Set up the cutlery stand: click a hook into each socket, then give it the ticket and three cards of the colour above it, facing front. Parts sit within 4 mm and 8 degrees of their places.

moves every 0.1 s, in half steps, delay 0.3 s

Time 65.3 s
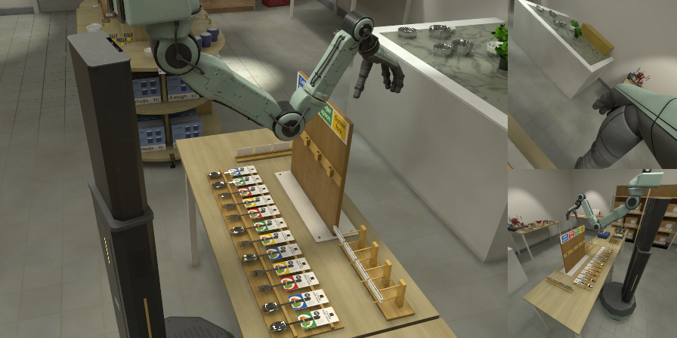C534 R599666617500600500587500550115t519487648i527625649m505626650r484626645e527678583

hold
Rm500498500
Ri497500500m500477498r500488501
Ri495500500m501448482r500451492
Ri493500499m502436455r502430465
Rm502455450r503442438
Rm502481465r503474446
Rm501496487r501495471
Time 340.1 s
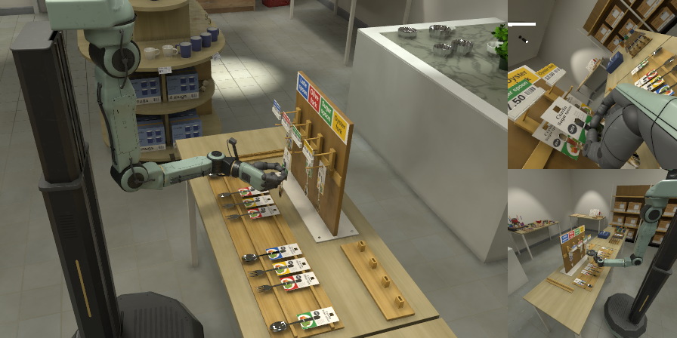C534 R533749620597501526526507404000t522543628i525567631m508554576r486551567e402731587

hold
R500500500t500506498i501494497
R502500502
R511502505498500496500
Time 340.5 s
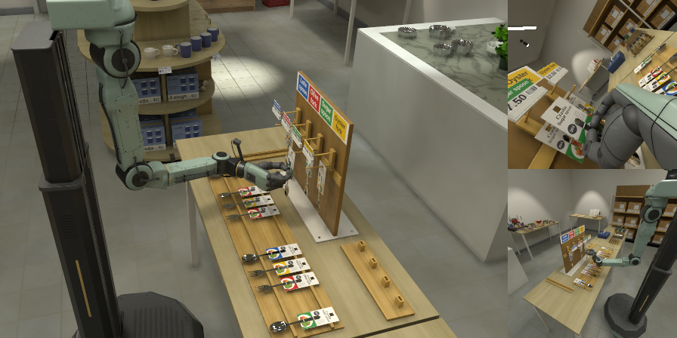C534 R537749620597499525525507403000t522543628i525567631m508554576r486551567e405731589

R519504506495500494500
R531506509496502496500
R543506512
R549506513498500498500
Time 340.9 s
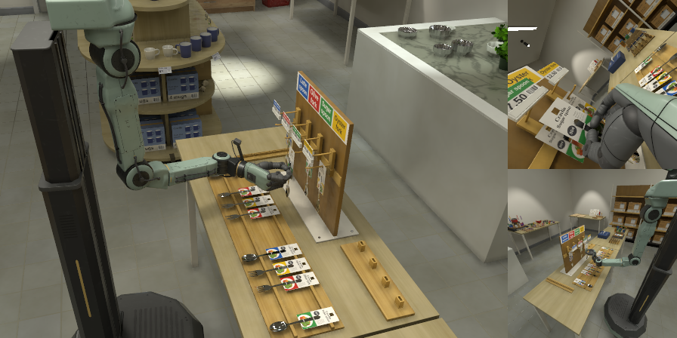C534 R538749621597498525525506403000t522543629i525567631m508554576r486551567e406731589

R545504514
R531504511
R517504506
R506500501
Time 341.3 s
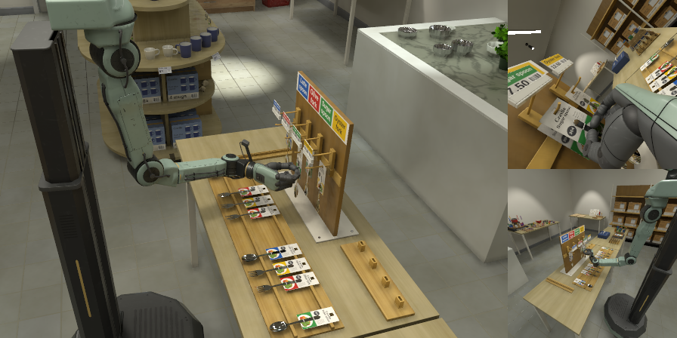C534 R546750623597496525525503403000t522543629i525567631m508554576r486551567e415731595

R500500500500500502500
hold
hold
R500500498502496498500
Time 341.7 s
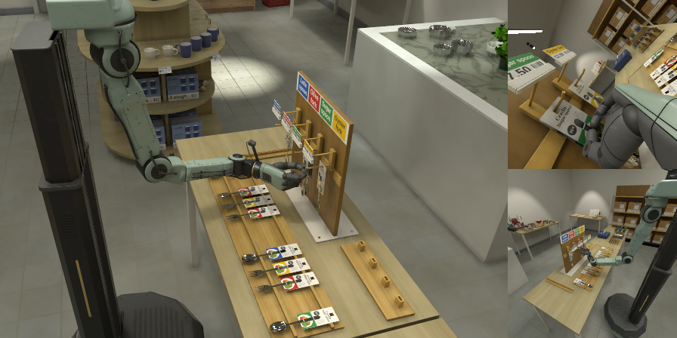C534 R551751625597496525525503403000t522543629i525567631m508554576r486551567e420730598

R502500498504490498500
R502500498506488497500
R500500498506490495500
R500500498
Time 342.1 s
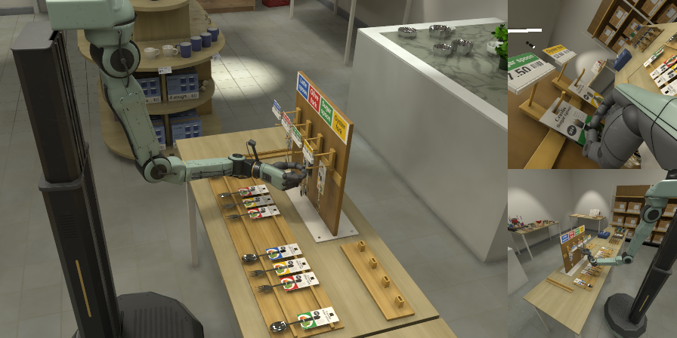C534 R551751625596496526526503404000t522543629i525567631m508554576r486551567e419730597

R500500500500498500500
R500500500500498500500
hold
hold
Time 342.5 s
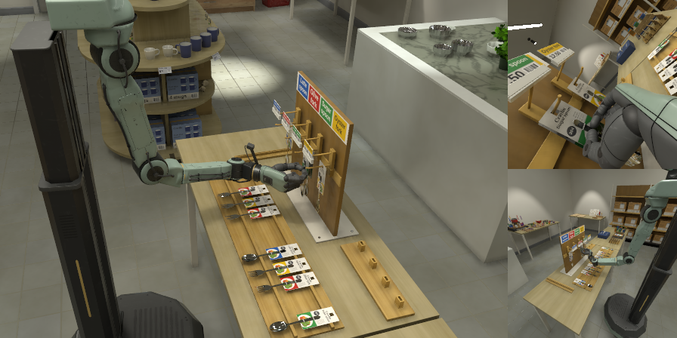C534 R551751625594493532533506406000t522543629i525567631m508554576r486551567e417730595

R500500500502500500500
hold
R500500500502500500500
R500502500t501505498i501496498
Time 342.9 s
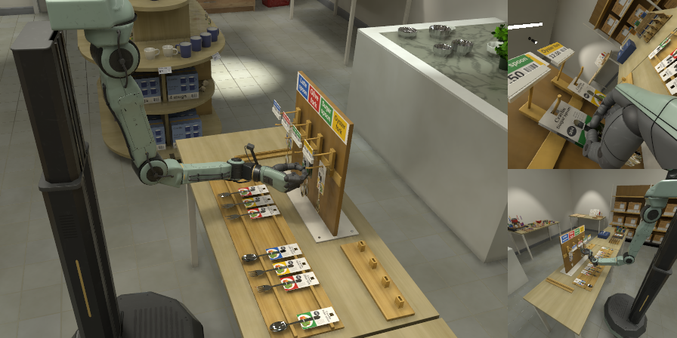C534 R551751625594493533534506406000t522543629i525567631m508554576r486551567e417730595

Rt500502499i500499499
Rt500499500i500501500
hold
Rt500498500i500501500
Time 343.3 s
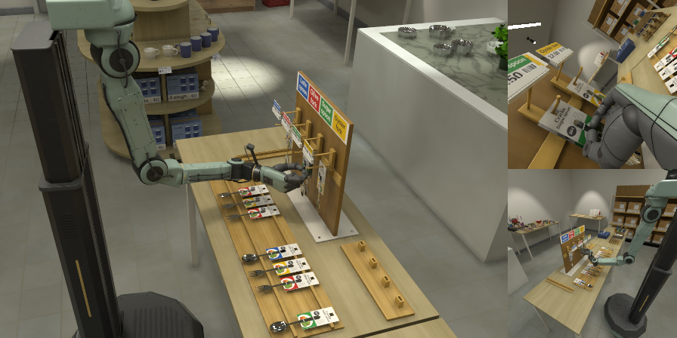C534 R551751625594492533534507406000t522543629i525567631m508554576r486551567e417730595

Rt500497500i499504500m500499505r500498504
Rt500498500m500499507r500499506
Rm500500507r500499508
R498500498i500501500m500501505r500499507
R489500495m500501504r500499506
R475500490t500501500
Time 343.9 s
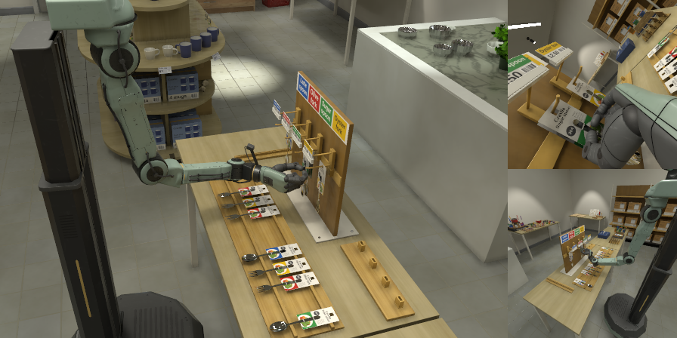C534 R551751625594493533534507406002t522541629i524571631m508553580r487550571e417730595

R456500482498500502500m500500503r500499502
R443502473499500506500
R452510460495500514500m500500502
R469516449490500525500m500499502
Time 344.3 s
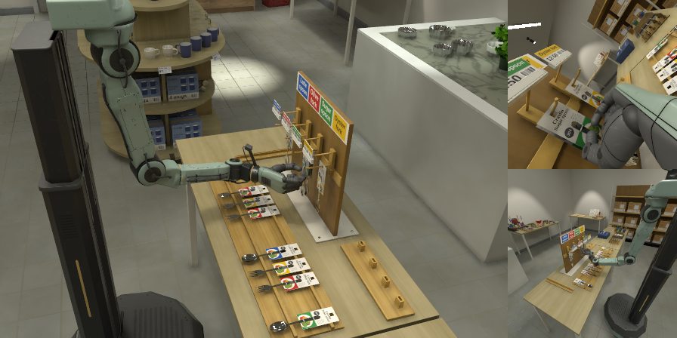C534 R549751624594493533534507406003t522540629i524572631m508554586r487549579e414731594

R483518445489500531500
R489520445489500531500
R493520444489502533500m500500501
R493518444487502533500
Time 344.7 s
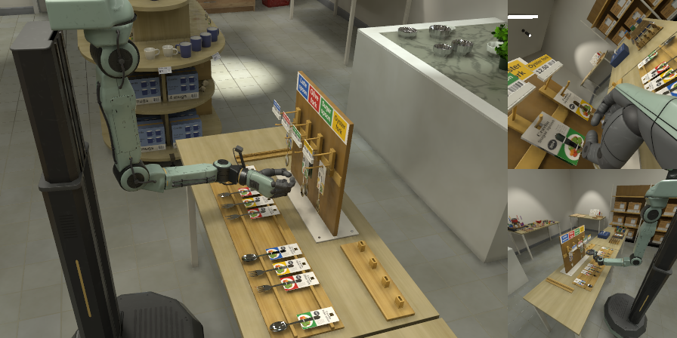C534 R539754615594505533533507406002t522541629i524572631m508553588r487548580e402731587

R493518444487502533500
R493520444487502533500
R493522442487500535500
R493524442487500535500
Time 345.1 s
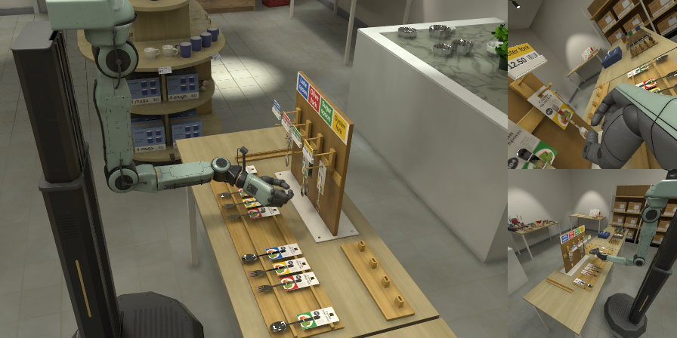C534 R537759603590531531531507405002t522541629i524572631m508553589r487548580e395731584

R493524442487502535500
R495524442485502538500
R497522442485500538500
R495522442487500537500
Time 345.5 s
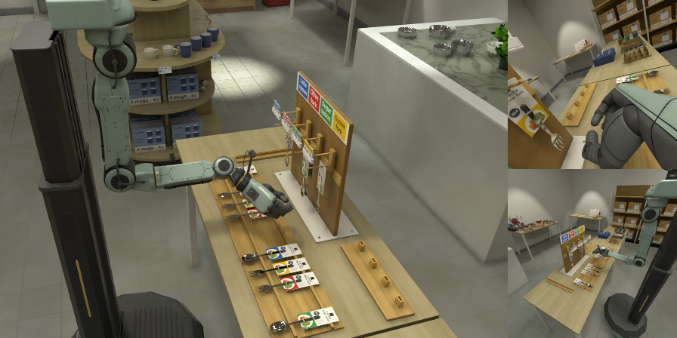C534 R535765590578556527529505404002t522541629i524572631m508553590r487548580e395731586

R494524440487502537500
R494524440485502536500
R497524442485502536500
R497524442485502538500
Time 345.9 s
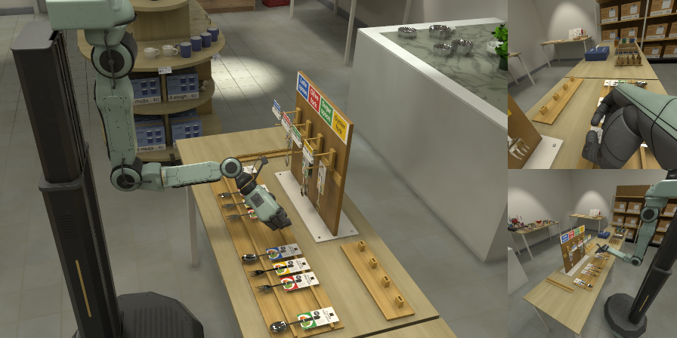C534 R533771577560578520527504404002t522541629i524572631m508553590r487548580e401731587

R497524442485502538500
R497526442487502535500
R497526442487500535500
R497526442487500535500
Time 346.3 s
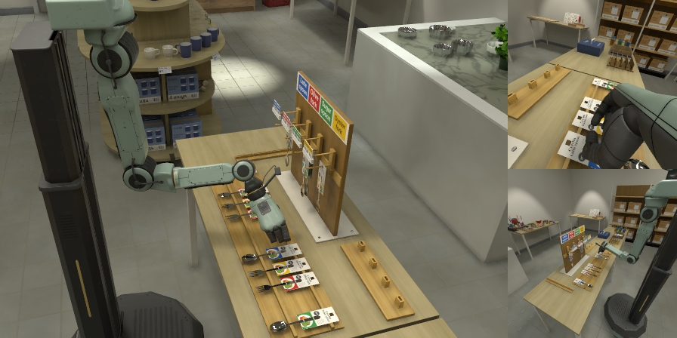C534 R531778563536593511526501403002t522541629i524572631m508553590r487548580e412731587

R498534454489502529500
R499544470492502519500
R499536486495500509500
hold
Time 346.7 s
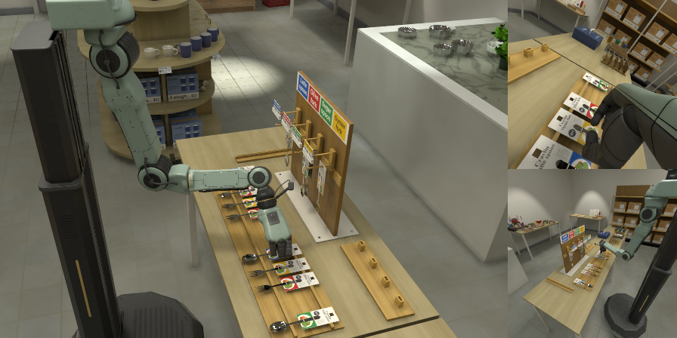C534 R529784550510599501526499403002t522541629i524572631m508553590r487548580e425729585

hold
hold
R500504500
R502518500
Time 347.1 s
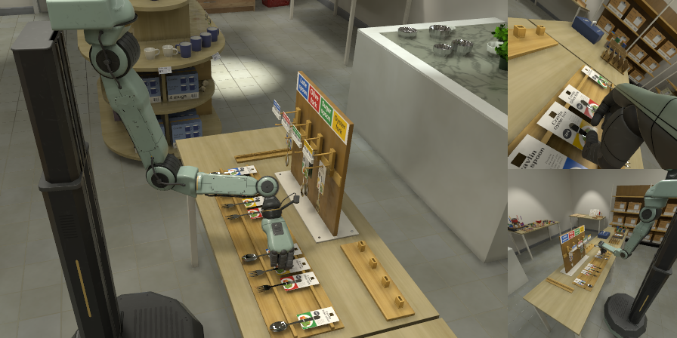C534 R528791545501600497525497403002t522541629i524572631m508553590r487548580e430728584

R502530500
R502526500
R500516500t500502500i500498500
R498508500t500505499i500495500
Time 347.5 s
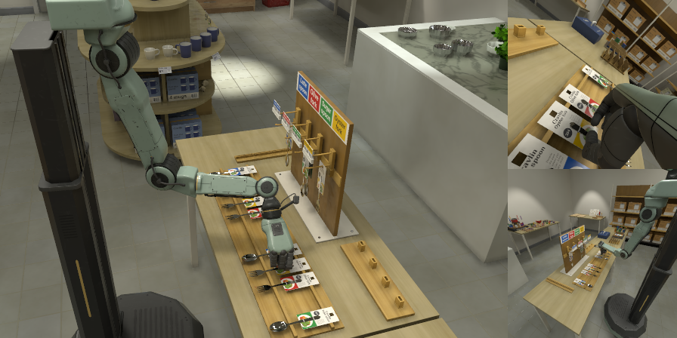C534 R528793545501600497525497403002t522541629i524572631m508553590r487548580e431728584

R498504500
Rt501499500i501495500
R500504500t500499500i500499500
Rt500502499i500498499m500500499r500500499
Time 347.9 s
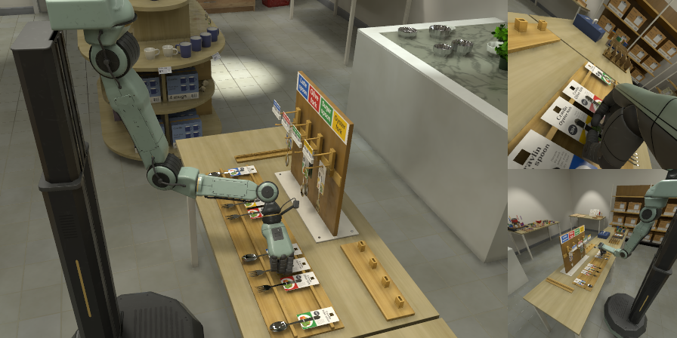C534 R529796545501600497525497403000t522543629i524570631m508553590r487548580e431728584

Rt501505498i501497498m500500496r500500497
Rt501507497i501496498r500500496
R500502500t501506497m500500496r500500496
R500496500t501506497m500500496r500500496
R500484502m500500496r500500497
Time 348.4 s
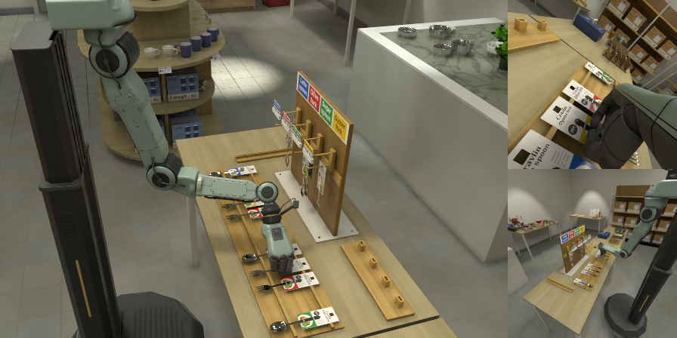C534 R528797545501600497525497403000t522543629i525567630m508553587r487548578e431728584

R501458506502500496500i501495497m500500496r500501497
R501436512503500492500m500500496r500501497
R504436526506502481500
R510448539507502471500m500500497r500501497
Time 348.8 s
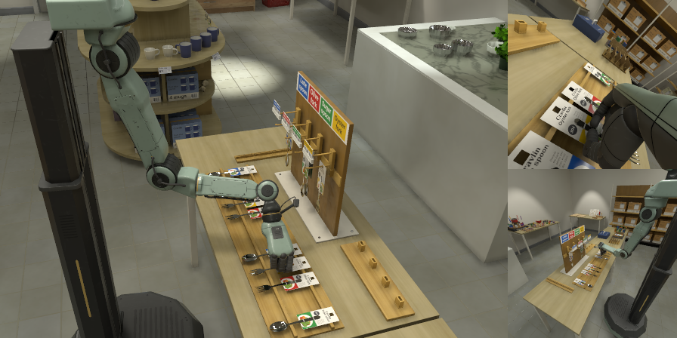C534 R529794546502600497525497403000t522543629i525567630m508553582r487548573e431728585

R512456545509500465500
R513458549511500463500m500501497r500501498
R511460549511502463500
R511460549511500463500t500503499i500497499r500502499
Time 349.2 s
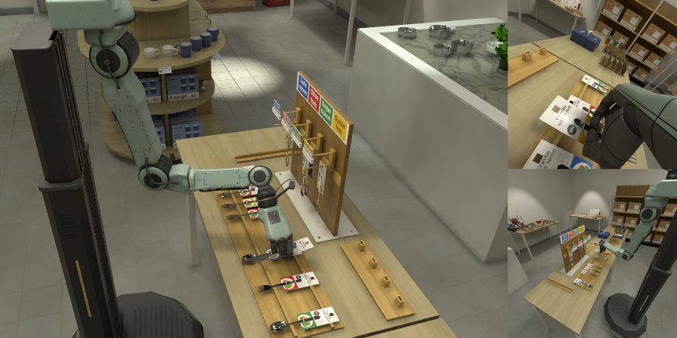C534 R531781552519598502524497403000t522544628i525567630m508553578r487550569e424729586

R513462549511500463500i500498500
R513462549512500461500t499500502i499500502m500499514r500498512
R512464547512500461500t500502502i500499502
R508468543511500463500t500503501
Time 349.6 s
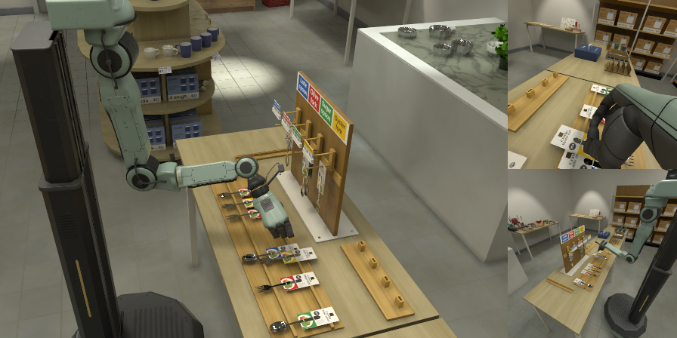C534 R534771564545589509523498403000t523548627i526563628m508554576r487551568e413731587

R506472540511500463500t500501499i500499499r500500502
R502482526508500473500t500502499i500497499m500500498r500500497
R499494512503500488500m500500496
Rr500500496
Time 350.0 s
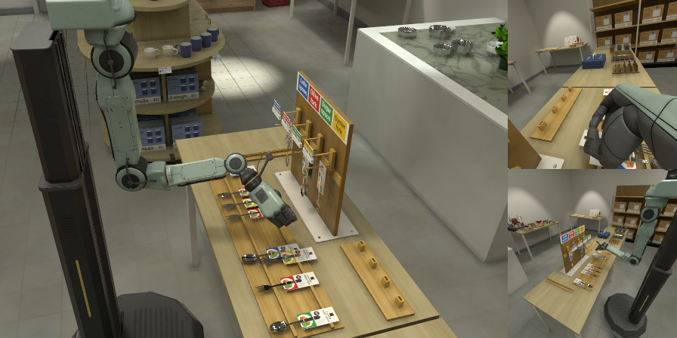C534 R538763574569571516522500403000t522548629i525564631m508553589r487549580e404731587

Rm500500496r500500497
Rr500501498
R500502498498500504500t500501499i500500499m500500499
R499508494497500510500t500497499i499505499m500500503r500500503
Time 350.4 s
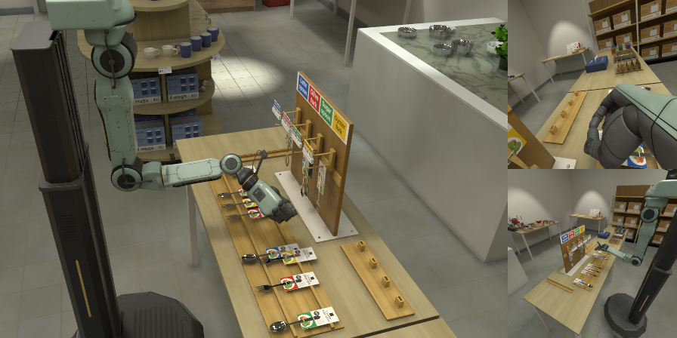C534 R538761577575564517522500403000t522548629i525563631m508553586r487549576e400731587

R499516486496500518500t500494500i499508500m500499505r500499505
R498522480494502527500t500494500i499507500r500499505
R500526476493502531500m499500503
R500530474491500533500
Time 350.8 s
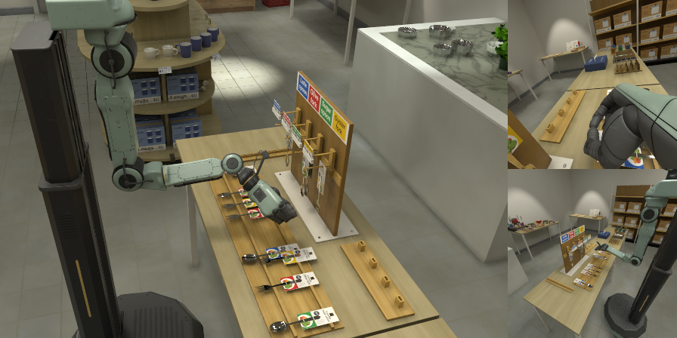C534 R538762576571568516522500403000t522546628i525566630m508553585r487549576e401731587

R500530474491500535500
R500530474491502535500
R500530476491502535500
R500530476491502537500
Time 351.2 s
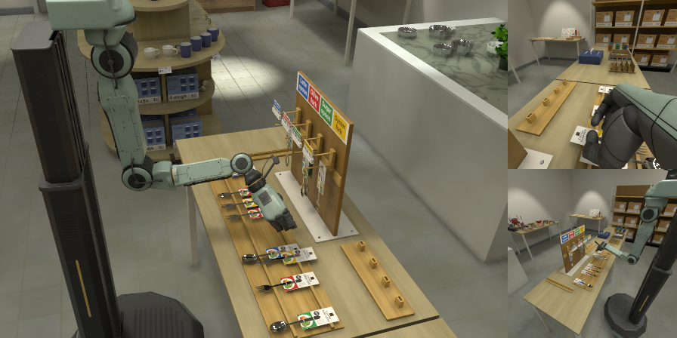C534 R537769570553584511522499402001t522541628i524571630m508552589r487548580e409731588

R500532474491502537500
R500532474491500535500
R500532474491500535500
R502532476491502533500
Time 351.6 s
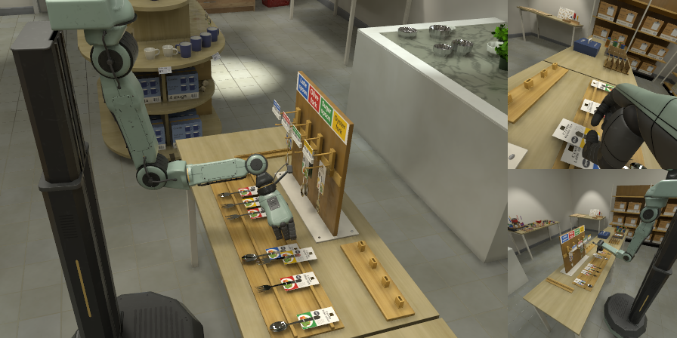C534 R536777564529596505521499402002t522541628i524571630m507552589r487548580e421730588

R501538484494502523500
R499544490497500512500
R500530496
R500510498
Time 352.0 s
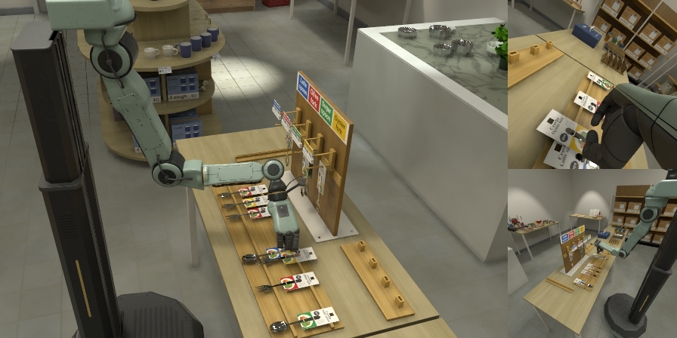C534 R535784558504600498520498402002t522541628i524571630m507552589r487548580e434727588

R498500500500500500500
hold
R502502502
R502516500506500501500
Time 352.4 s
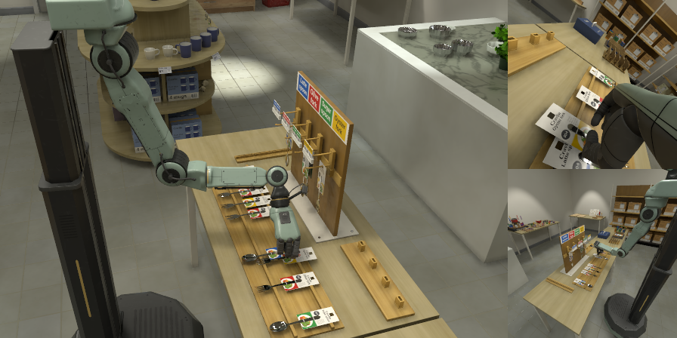C534 R534790557501600498521498402002t522541628i524571630m507552589r487548580e438726588

R502530500512500503500
R502532500512500501500
R500522500t500502500i500499500
R500512500502498500500t500506500i500495500
